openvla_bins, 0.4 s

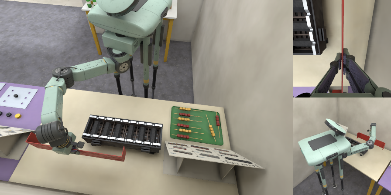R -353 263 751, -3 56 83, -14 82 -56, 3. Base. Camera 985, 2 -56 -83

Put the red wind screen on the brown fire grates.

208 103 129 128 127 127 0 128 128 128
